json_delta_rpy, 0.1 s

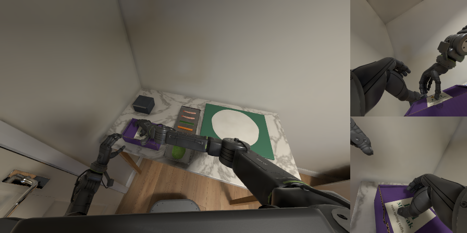R 495 192 99, 13 54 -83, 81 42 41, 48, tips 13 9 105, 17 69 105, 3 70 105, -10 70 102, -23 72 92. L 398 245 149, 79 -50 -36, -41 0 -91, 52, tips 13 -7 105, 17 -72 106, 3 -72 105, -10 -72 102, -23 -73 92. Base. Head -2 50. Camera 129 -1 656, 64 -2 -77, -3 -100 0

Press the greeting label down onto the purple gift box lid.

{}
